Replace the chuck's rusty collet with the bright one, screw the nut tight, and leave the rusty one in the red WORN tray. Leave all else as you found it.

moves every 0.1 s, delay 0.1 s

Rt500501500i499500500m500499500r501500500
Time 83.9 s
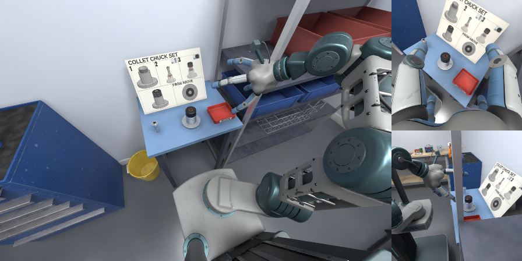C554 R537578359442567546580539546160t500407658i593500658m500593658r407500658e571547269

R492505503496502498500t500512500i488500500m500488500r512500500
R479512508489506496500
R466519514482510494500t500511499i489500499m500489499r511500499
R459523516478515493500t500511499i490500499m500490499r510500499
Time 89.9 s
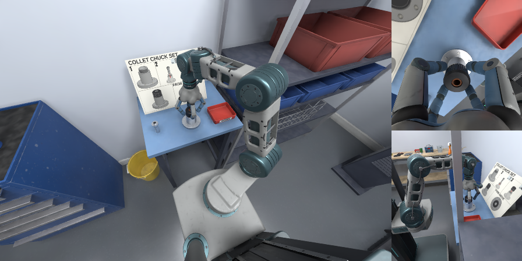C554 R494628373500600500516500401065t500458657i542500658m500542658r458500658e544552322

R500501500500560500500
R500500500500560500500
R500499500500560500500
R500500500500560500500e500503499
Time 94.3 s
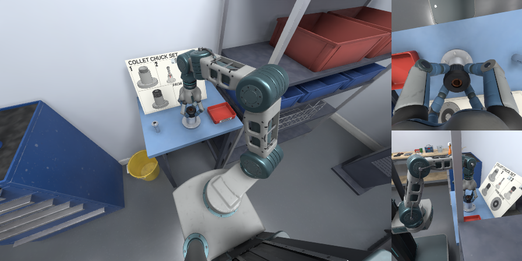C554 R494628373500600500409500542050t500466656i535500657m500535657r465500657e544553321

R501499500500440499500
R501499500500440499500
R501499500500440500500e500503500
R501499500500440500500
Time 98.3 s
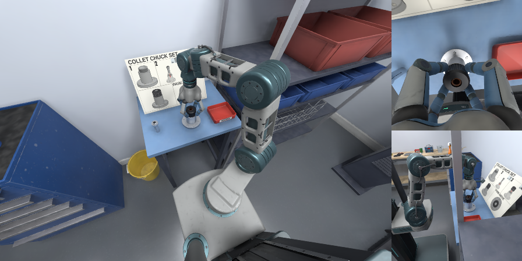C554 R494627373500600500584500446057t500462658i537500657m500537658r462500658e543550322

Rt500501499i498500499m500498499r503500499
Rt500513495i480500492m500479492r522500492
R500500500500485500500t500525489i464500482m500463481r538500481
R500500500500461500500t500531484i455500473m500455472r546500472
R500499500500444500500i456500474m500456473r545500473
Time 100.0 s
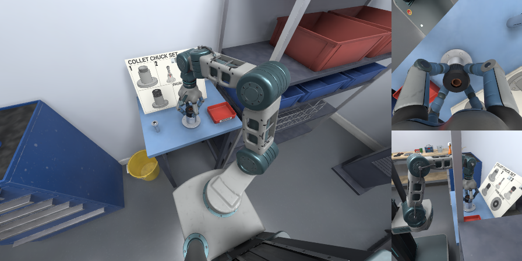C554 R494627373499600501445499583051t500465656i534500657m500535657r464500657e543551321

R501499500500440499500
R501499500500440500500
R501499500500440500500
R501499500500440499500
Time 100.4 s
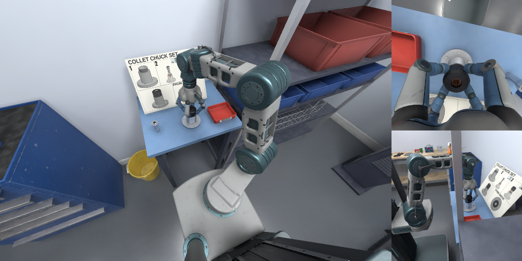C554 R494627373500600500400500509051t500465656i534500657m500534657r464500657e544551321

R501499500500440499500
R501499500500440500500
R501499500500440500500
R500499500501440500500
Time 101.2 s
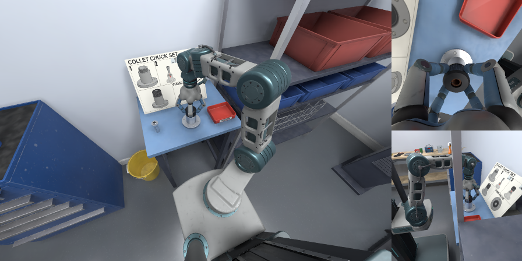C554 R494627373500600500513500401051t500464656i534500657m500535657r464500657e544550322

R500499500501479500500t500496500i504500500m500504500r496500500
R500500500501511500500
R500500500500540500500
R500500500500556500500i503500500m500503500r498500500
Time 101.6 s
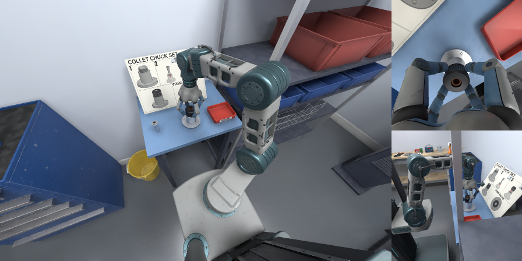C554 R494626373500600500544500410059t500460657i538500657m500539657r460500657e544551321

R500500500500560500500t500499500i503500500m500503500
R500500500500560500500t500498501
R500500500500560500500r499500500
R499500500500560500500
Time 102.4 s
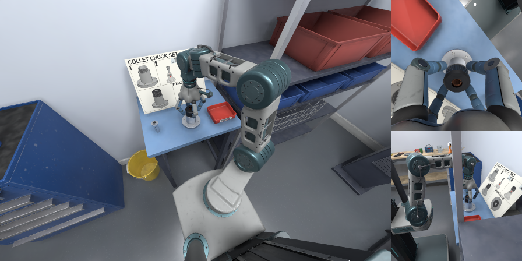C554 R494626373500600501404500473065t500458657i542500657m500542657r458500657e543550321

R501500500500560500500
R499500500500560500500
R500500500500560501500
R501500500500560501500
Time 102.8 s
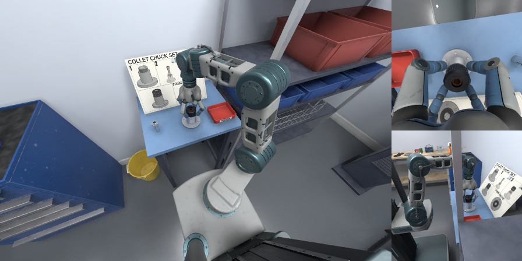C554 R494626373501600500419500559065t500458657i542500657m500542657r458500657e543550322

R500500500500560500500
R499500500500560500500
R500500500500560500500e501503500
R501500500500560500500
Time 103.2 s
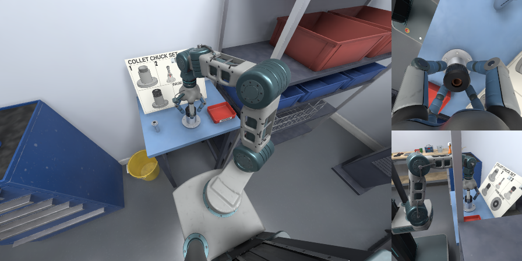C554 R494626373500600500495500600065t500458657i543500657m500542657r458500657e543550321

R501500500500560500500
R499500500500560501500
R500500500500560501500
R501499500500560500500
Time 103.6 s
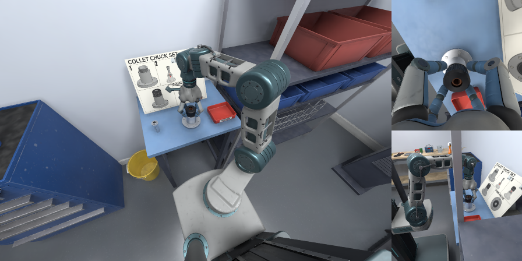C554 R494626373500600500575500566065t500458657i543500657m500542657r458500657e544550321

R500500500500560500500t500501500m500499500r501500500
R500500500500560500500t500505500i496500500m500496500r505500500
R500500500500560500500
R500500500500545500500t500505500m500496500r505500500
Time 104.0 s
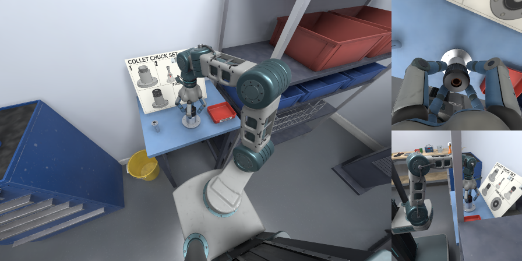C554 R494626373500600500598500482063t500459657i542500657m500541657r459500657e543549321

R500500500500521500500t500505500i496500500m500496500r505500500
Rt500501500m500496500r501500500
Ri496500501m500496501
Rt500503499i499500500m500499500r503500499
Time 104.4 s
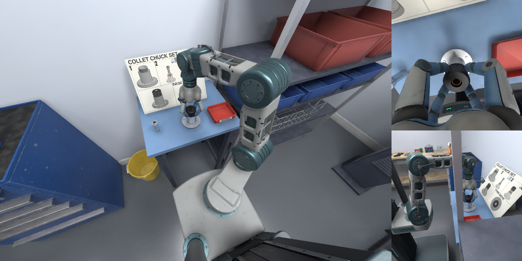C554 R494626373500600500583500444055t500463658i537500657m500536657r463500658e543549321

R500500500500484500500t500516494i481500493m500480492r522500492
R500500500500460500500t500527488i465500482m500464481r538500481e501504501
R500499500500445500500t500532484i456500474m500455473r546500473
R500499500500440500500
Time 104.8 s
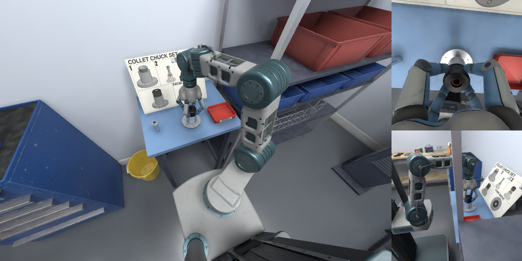C554 R494626373500600500598500480050t500465657i535500657m500534657r465500657e543550322

R500499500500439500500
R500499500500440501500i458500475
R500499500500440501500
R500499500500440500500
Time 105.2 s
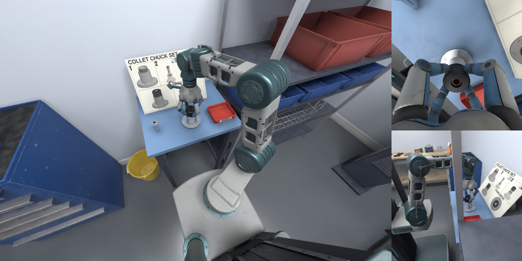C554 R494626373500600500577500564050t500465656i534500656m500534657r465500657e543550322

R500499500500440500500
R500499500500440500500
R501499500500439500500
R501499500500440500500
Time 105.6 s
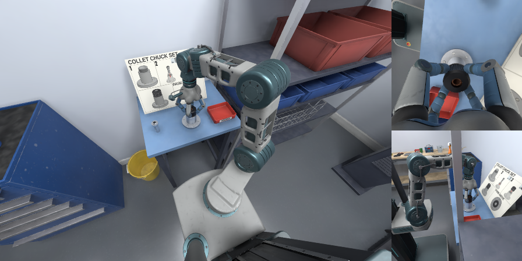C554 R494626373500600500498500600050t500465656i534500656m500534657r465500657e543550322

R501499500500440500500
R501499500500440500500e501502500
R501499500500440500500
R501499500500440500500
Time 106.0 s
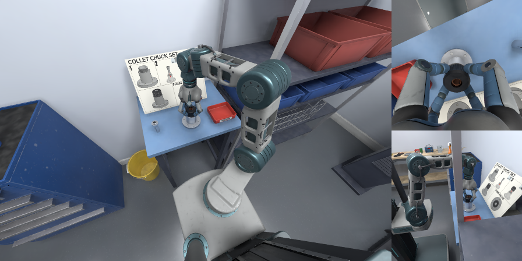C554 R494626373500600500421499561050t500465656i534500657m500534657r465500657e544550321

R501499500500440499500
R501499500500440499500
R501499500500440500500
R501499500500440500500
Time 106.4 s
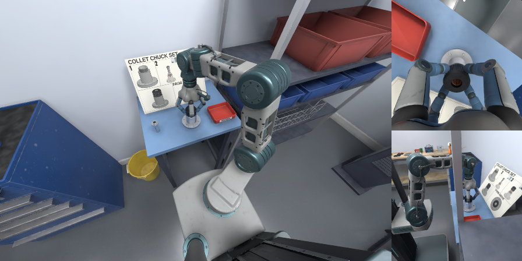C554 R494626373500600500403500476050t500465656i534500656m500534657r465500657e544550321

R501499500500440499500
R501499500500440499500
R501499500500439500500e501503500
R501499500500439500500t500529487i459500476m499458474r543500475
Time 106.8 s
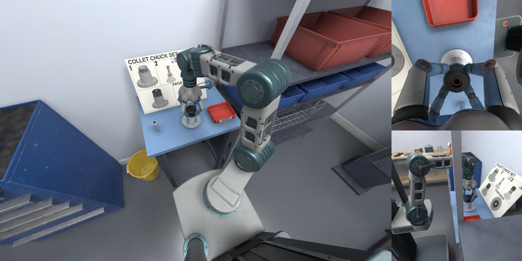C554 R494626373500600500458500409050t500465656i534500656m500534657r465500657e544550322

R501499500501440500500t500514495i479500491m500478491r523500491
R500499500501441500500t500499500i501500500m500501500r499500500
R500499500500456500500t500498500i502500500m500502500r498500500
R500499500500479500500t500496500i504500500m500504500r496500500
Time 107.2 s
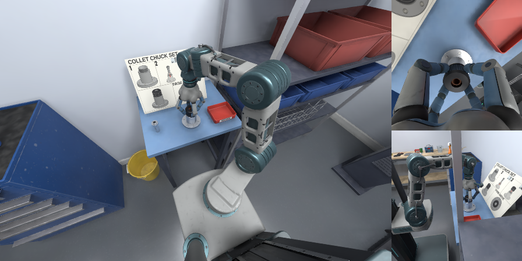C554 R494626373500600500542500409053t500463657i536500657m500536657r463500657e544550322

R500500500500508500500t500497500i504500500m500504500r497500500
R500500500500535500500
R500500500500550500500t500498500i503500500m500503500r497500500
R500500500500554500500
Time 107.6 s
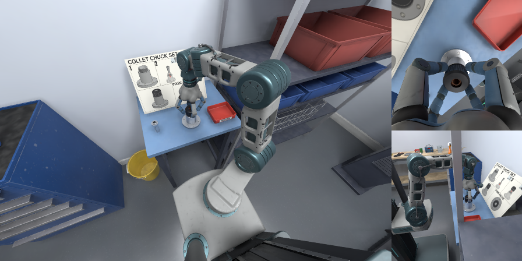C554 R494626373500600500520500402061t500460657i540500657m500540657r460500657e543550322

R500500500500554500500t500498500m500502500
R500500500500554500500i501500501r499500500e501503500
R500500500500554500500
R501500499500554500500
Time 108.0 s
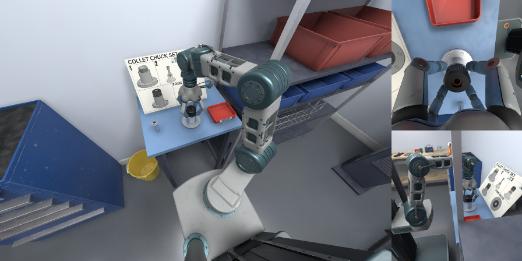C554 R494626373500600500443500418065t500458657i542500657m500542657r458500657e544550321

R499500500499554500500t500500501
R500500500499554500500i498500500m500499500r501500500
R500500500500554500500t500504500i494500500m500495500r505500500
R500500500500553500500t500505500
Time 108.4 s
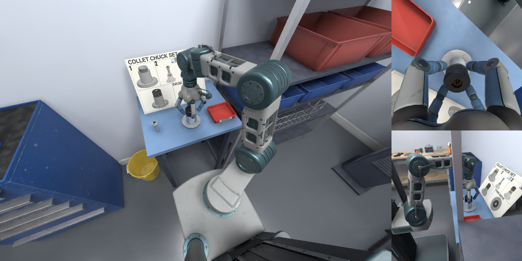C554 R494626373500600500401500484065t500458658i541500658m500542657r458500657e544550321

R500500501500540500500t500505500i494500500m500495500r505500500
R500500500500518500500t500505500i494500500m500495500r505500500
R500500500500504500500t500505500i499500500m500501500r505500500
Rt500501500i497500499m500499500r501500500
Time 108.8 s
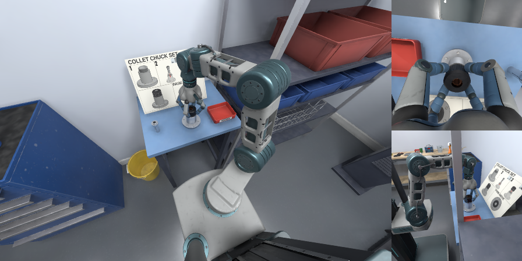C554 R494626373500600500405500530054t500464658i536500658m500537658r463500658e543550321

Rt500513495i478500491m500479492r520500492
R500500500500486500500t500524488i461500480m500462481r536500481
R500499500500464500500t500531484i453500471m500453472r546500472
R500498500500450500500t500529485m500454473
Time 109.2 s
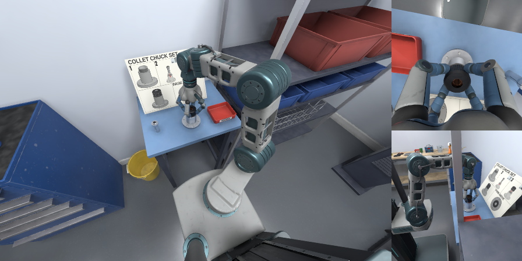C554 R494626373500600500401500515050t500467656i535500657m500536657r466500657e544550321

R500498500500447500500r544500473
R499497500500446500500m500455473
R499497500500446500500e501505501
R500497500500446500500
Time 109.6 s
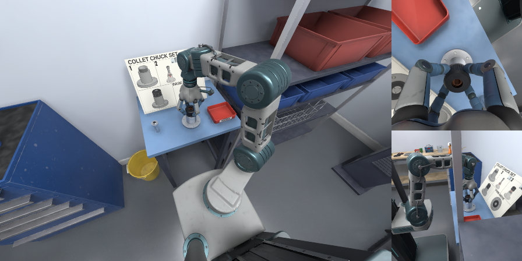C554 R494626373500600499420499440050t500467656i535500657m500536657r466500657e544550321

R500497499501446500500
R500496499501446500500
R500496499501447500500
R500496499500447500500
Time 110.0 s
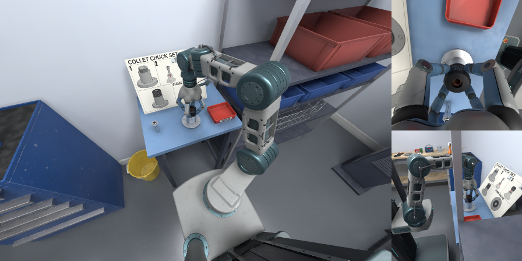C554 R494626373500600500487500401050t500467656i535500657m500536657r466500657e544551321

R500495499500446500500
R500495499501460500500
R500499500501482500500
R500500500
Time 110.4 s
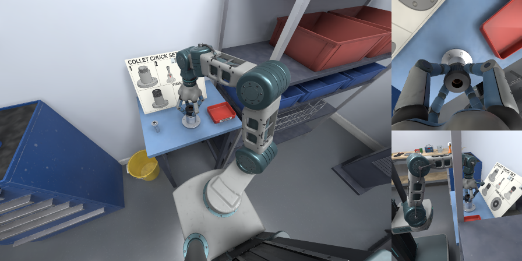C554 R494625373500600500550500413050t500467656i535500657m500536657r466500657e544551322

R501499500500500500500
hold
R500492500
R500481500500501500500
R495473498500506500500
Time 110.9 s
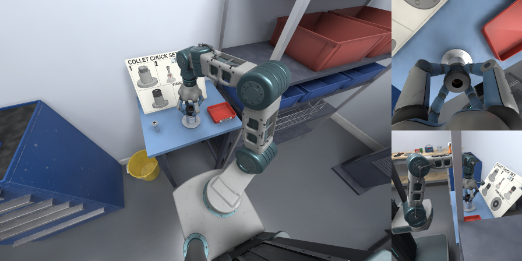C554 R494624373500600500551500414050t500467656i535500657m500536657r466500657e544550321

R487472495500514500500
R477480491500522500500
R467490487499529500500i454501472r544501473
R462500485499532500500i454501472r544501473
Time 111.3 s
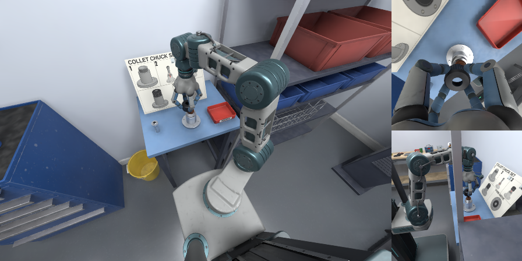C554 R489614371499600500533501406050t500467656i535500657m500536657r466500657e542550321

R462506485500533499500t500528487i454501472r544501473
R467516486500532500500i454501472r544501473
R471528489500531500500i454502472r544502473e483508506
R481540493500524500500i454502472r544502473
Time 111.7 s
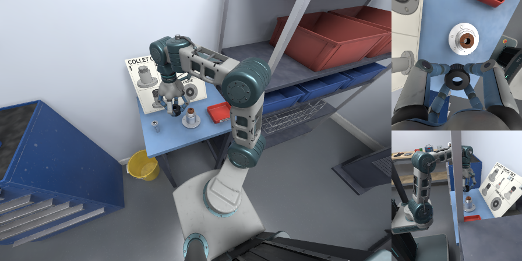C554 R474616365500600500486500401050t500467656i534500657m500536657r466500657e533550324

R491547496500513501500i454502472r544502473
R498545499500505501500i454502472r544502473
R502537500i454502472r544502473
R501528500i454502472r544502473
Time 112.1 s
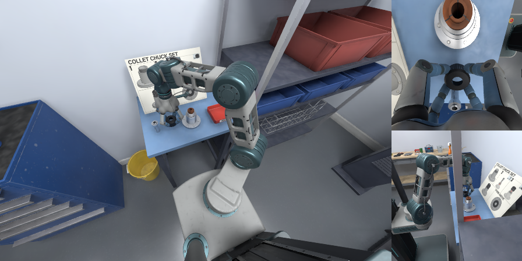C554 R468635363500600500463500407050t500467656i534500657m500536657r466500657e528554325

R501520500t500526488i456502474m500456475r543502475
R501513500t500513495i477501491m500477491r522501491
R501506500t500499500i501500500m500501500r499500500
R501507500t500498500i502500500m500503500r498500500
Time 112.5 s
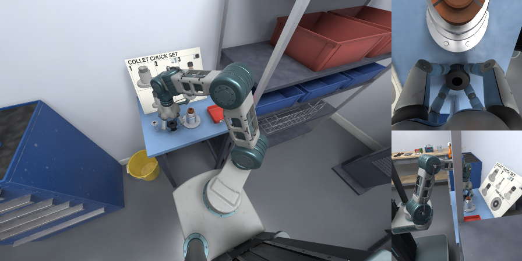C554 R468644363500600500463500407050t500467656i535500657m500536657r465500657e526555327

Rt500496500i504500500m500504500r496500500
Rt500494500i506500500m500505500r495500500
Rt500494501i506500500m500505500r494500500
Ri504500500m500502500r496500500
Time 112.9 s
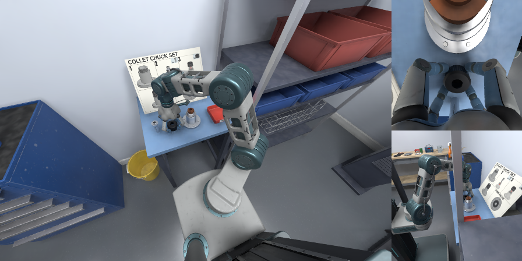C554 R468645363500600500463500407060t500462656i539500657m500541657r461500657e526555327

R500490500i501500500
R500475500
R500460500
R500452500t500501500i499500500r501500500
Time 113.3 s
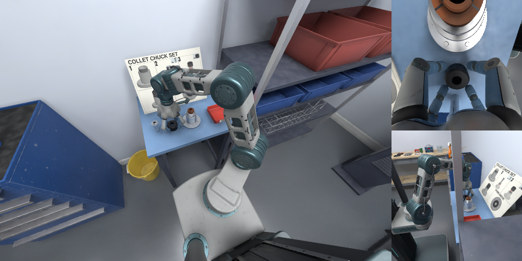C554 R468640362500600500463500407066t500458657i543500658m500543657r457500657e527554326

R505450502t500510500i489500500m500489500r511500500
R512452505t500508498i487500497m500487497r512500497
R525462510t500504500i496500500m500496500r504500500
R537476515t500503501i497500501m500497501r503500501
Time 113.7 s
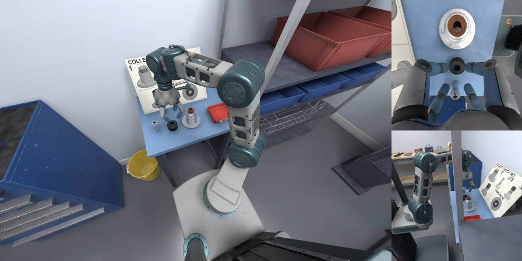C554 R471620364499600500463500407051t500465657i535500657m500535657r465500657e532551324

R544490517t500510497i485500495m500485495r515500495
R546500517t500502501i498500501m500498501r502500501
R537512514t500509497i486500495m500487495r513500495
R523524509t500496502i507500503m500506503r494500503
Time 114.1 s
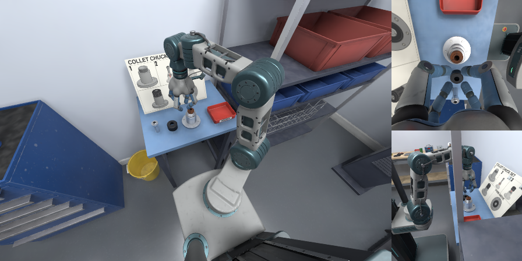C554 R488614371500600500463500407035t500472656i525500655m500526655r474500655e541549321

R510527505e503504501
R503522502i509500503e501505501
R501512500
R500505499
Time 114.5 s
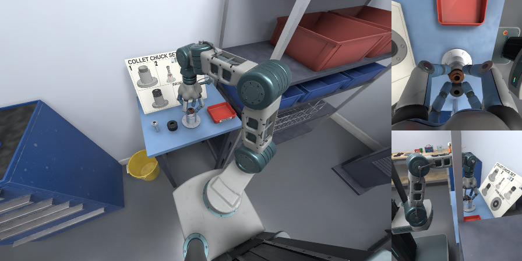C554 R494624373500600500463500407043t500469657i531500658m500530657r469500657e544550321

hold
Rt500502500i498500500m500498500r501500500
Rt500505500i494500500m500495500r505500500
Rt500505500m500495500
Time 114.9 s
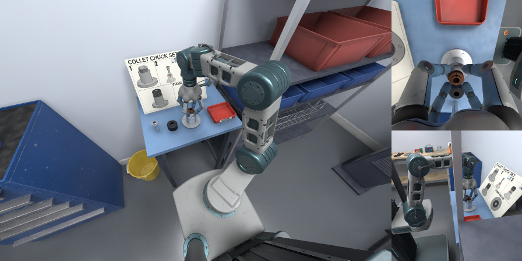C554 R494625373500600500463500407042t500469658i531500658m500531658r469500658e544550321

Rt500505500i494500500m500495500r505500500
Rt500505500i494500500m500495500r505500500
Rt500506500i494500500m500495500r505500500
Rt500501500i494500500m500499500r501500500
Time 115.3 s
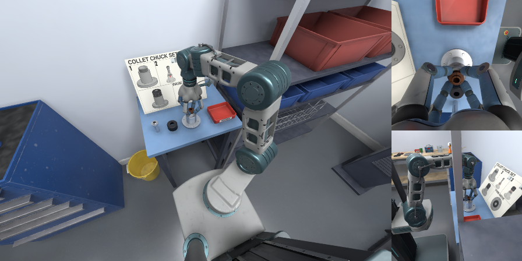C554 R494625373500600500463500407032t500475658i525500658m500526658r474500658e544550321

Rt500508496i487500494m500488494r512500494
Rt500519489i471500482m500470483r530500483
Rt500529482i458500469m500458470r543500470
Rt500529481i457500467m500457468r543500468
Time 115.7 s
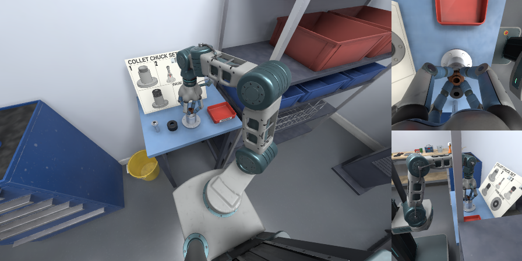C554 R494625373500600500463500407028t500477657i522500657m500524657r476500657e544550321

Rt500529482i458500468m500457469r543500469
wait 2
R499492500
R499483500
R500470500
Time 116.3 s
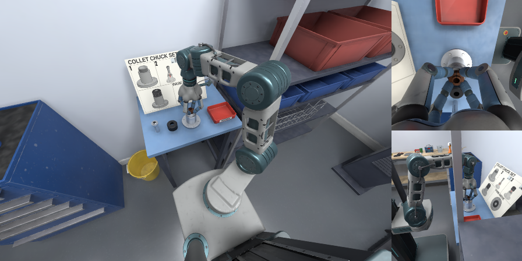C554 R494624373500600500463500407027t500478656i522500657m500523657r476500657e544550321

R501461501
R506458503
R513462505
R527475508e510501500
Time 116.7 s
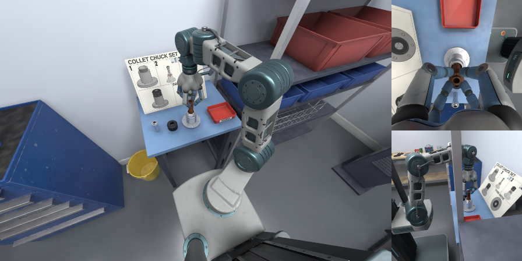C554 R495609374500600500463500407027t500478656i522500657m500523657r476500657e544549321

R538488512e515502498
R547496515e518502498
R549499516
R549504516
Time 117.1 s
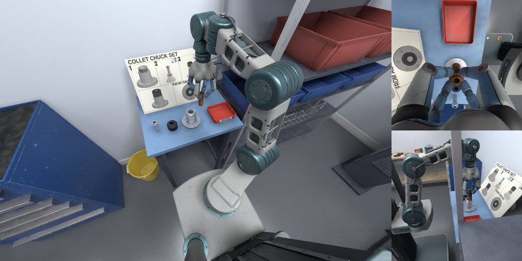C554 R510602379500600500463500407027t500478656i522500657m500523657r476500657e550550320

R548510516
R543520514
R535528511
R522531507
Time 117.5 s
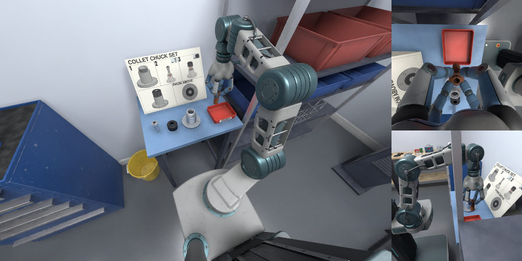C554 R530607386500600500463500407027t500478656i522500657m500523657r476500657e556550319

R510529503
R502517501
R500505500
Rt500528484
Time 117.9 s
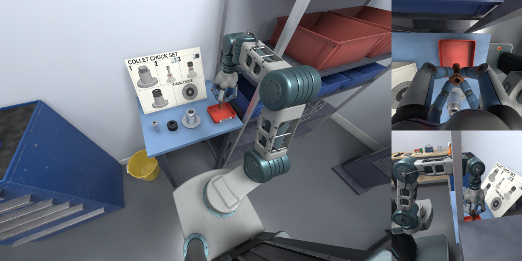C554 R536619388500600500463500407027t500478656i522500657m500523657r476500657e558551320

hold
R500501500
R500508500
R500517500
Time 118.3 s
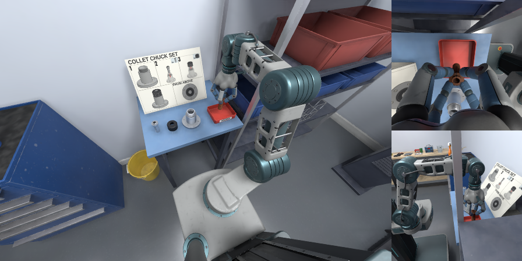C554 R536619388500600500463500407027t500478656i522500657m500523657r476500657e558551319

R500522500
R500522500
R500517500
R500511499t500521489i466500478m499466479r534500479
